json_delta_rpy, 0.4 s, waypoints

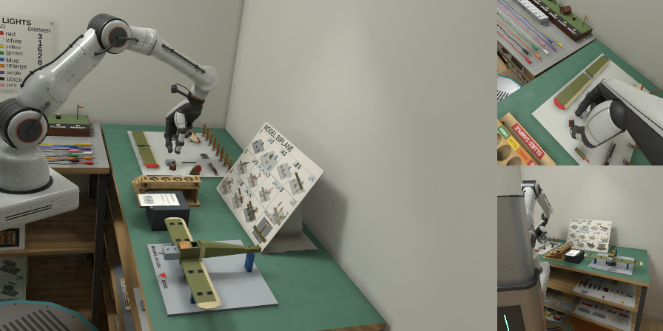R 643 -7 91, -25 -26 -93, 23 92 -32, 11, tips 21 43 176, 26 89 177, 6 62 106, -14 57 94, -31 56 85. Base. Camera -599 -1291 793, 74 56 -38, 64 -75 16

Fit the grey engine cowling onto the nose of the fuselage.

{"arm": {"position": {"x": -5.0, "y": -6.6, "z": -0.4}, "rotation": {"roll": 12.0, "pitch": -13.8, "yaw": 15.3}, "thumb": {"thumb_x": 0.2, "thumb_y": 0.3, "thumb_z": 0.1}, "index": {"index_x": 1.1, "index_y": 0.2, "index_z": 0.4}, "middle": {"middle_x": -1.9, "middle_y": -0.5, "middle_z": 0.1}, "ring": {"ring_x": 0.0, "ring_y": 0.0, "ring_z": 0.1}, "little": {"little_x": 0.3, "little_y": 0.0, "little_z": 0.1}}}
